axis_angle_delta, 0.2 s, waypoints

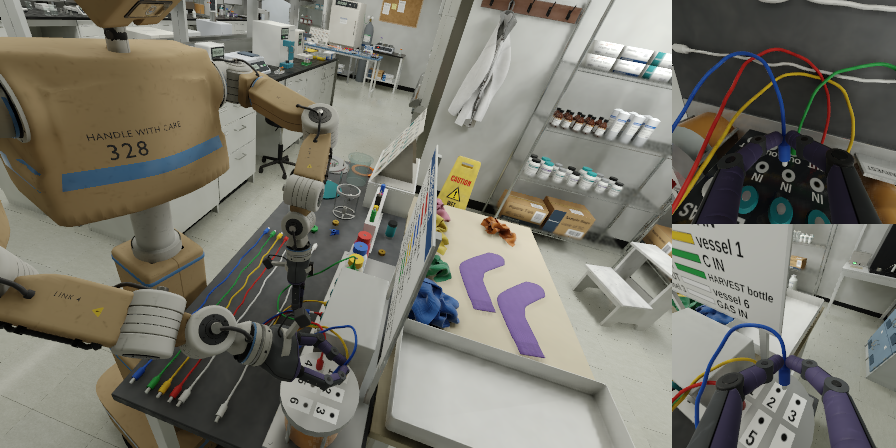R 653 -58 244, 66 61 -45, 70 -71 6, 1, tips 0 -8 146, 0 9 147. L 459 85 105, 23 -15 -96, -45 86 -24, 2, tips 0 10 146, 0 -9 146. Base. Camera 749 -362 752, -38 73 -57, 82 54 16

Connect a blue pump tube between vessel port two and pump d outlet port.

right position: 0.9 0.9 -2.9; rotation: 0.69 -0.31 -0.65 7.7; gripper: 0.0; thumb: 0.0 0.6 -0.2; index: 0.0 -0.9 -0.3
left position: 1.5 -1.3 -3.2; rotation: 0.05 -0.31 -0.95 6.9; gripper: 0.1; thumb: 0.0 -0.4 -0.2; index: 0.0 0.7 -0.2
